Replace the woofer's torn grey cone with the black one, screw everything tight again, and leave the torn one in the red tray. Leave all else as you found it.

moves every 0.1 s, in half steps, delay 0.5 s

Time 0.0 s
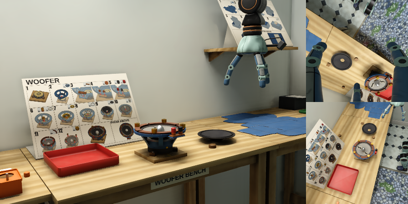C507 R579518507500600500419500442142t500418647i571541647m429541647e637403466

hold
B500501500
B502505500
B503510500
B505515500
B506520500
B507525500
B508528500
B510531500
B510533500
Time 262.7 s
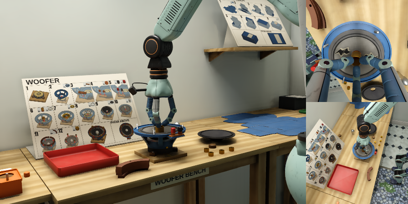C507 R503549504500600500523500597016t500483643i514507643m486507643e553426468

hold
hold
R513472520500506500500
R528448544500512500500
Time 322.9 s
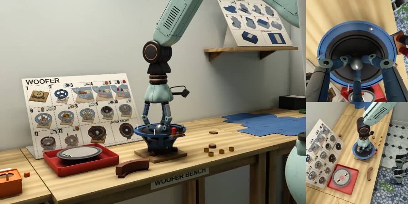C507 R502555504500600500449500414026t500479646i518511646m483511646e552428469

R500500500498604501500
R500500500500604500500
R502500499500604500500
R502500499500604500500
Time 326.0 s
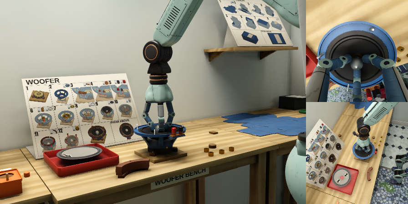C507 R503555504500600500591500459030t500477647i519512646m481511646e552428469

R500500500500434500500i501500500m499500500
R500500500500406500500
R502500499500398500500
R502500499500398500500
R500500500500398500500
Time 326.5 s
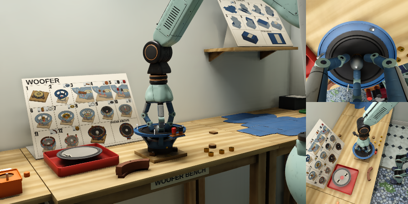C507 R503555504500600500591500459037t500473647i523513646m477513647e552428469

R498500501500398500500
R500500500500398500500
R500500500502398499500
R500500500502398499500
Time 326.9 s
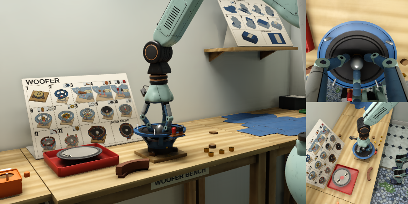C507 R503555504500600500598500520038t500473647i524513646m476513647e552428469

R500500500499396498500
R500500500499398498500
R500500500500396500500
R500500500500396500500
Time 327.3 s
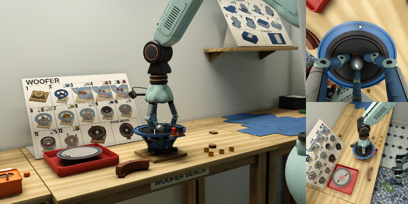C507 R503555504500600500555500583038t500473647i524513646m476513647e552428469

R500500500500398500500
R500500500500398500500
R500500500500396500500
R500500500502396499500
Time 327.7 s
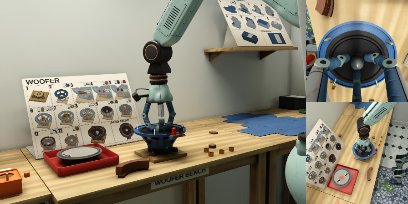C507 R503555504500600500481500598038t500473647i524513646m476513647e552428469

R500500500502398499500
R500500500499398498500
R500500500499396498500
R500500500500398500500
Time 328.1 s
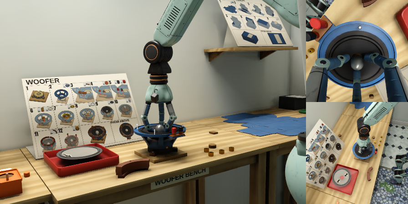C507 R503555504500600500417500556038t500473647i524513646m476513647e552428469

R500500500500398500500
R500500500502396499500
R500500500502398499500
R499500498500396500500
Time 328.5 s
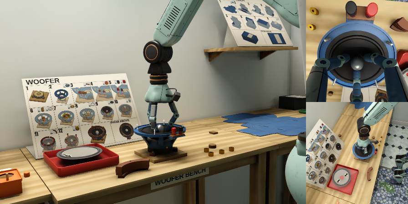C507 R503555504500600500402500480038t500473647i524513646m476513647e552428469

R500500500500398500500
R500500500500396500500
R500500500500398500500
R500500500500396500500
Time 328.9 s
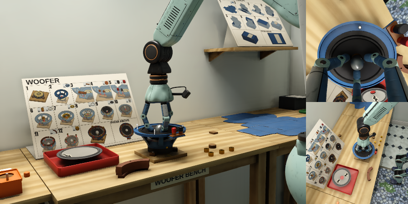C507 R503555504500600500445500417038t500473647i524513646m476513647e552428469

R500500500500420500500
R500500500500462500500
hold
hold
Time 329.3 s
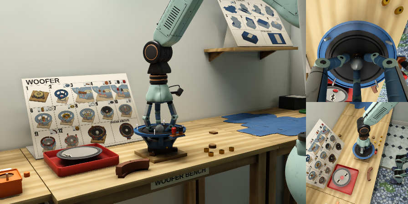C507 R503555504500600500520500402038t500473647i524513646m476513647e552428469

R500500500500500500500t500505500i496498500m504498500
hold
Rt500505500i496498500m504498500
Rt500505500i496498500m505498500
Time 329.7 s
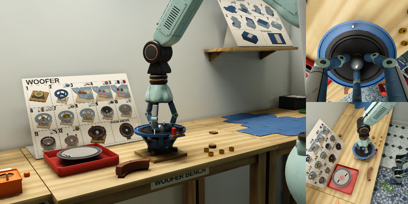C507 R503555504500600500569500428038t500473647i524513646m476513647e552428469

Rt500500499i496498500m504498500
Rt500499500i496498500m501500500
Rt500505498i495497498m505497498
Rt500510497i491495495m510494495
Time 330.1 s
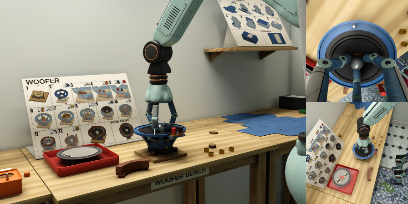C507 R503555504500600500569500428031t500477647i521512647m479512647e552428469

R500500500500508500500
R500500500500544500500m510494495
R500500500500582500500
R500500500500600500500t500509497i490495496m510493495
R502500499500602500500t500510496i489494495m511492494
R502500499500604500500t500511496i487493494m512491494
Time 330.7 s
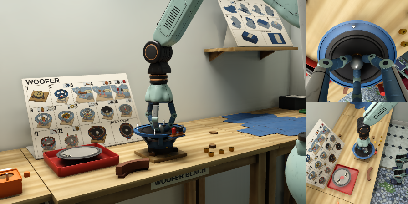C507 R503555504500600500569500428027t500478647i518510647m481511647e552428469

R500500500500604500500t500511495m513491493
R500500500500602500500
R500500500500602500500
R502500499498604501500
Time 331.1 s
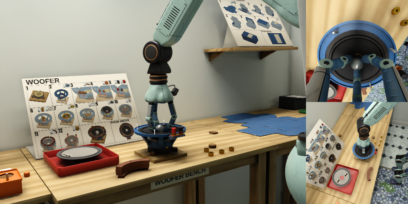C507 R502555504500600500524500403026t500479647i518510646m482511646e552428469

R502500499498602501500
R500500500500604500500
R500500500500604500500
R500500500500602500500
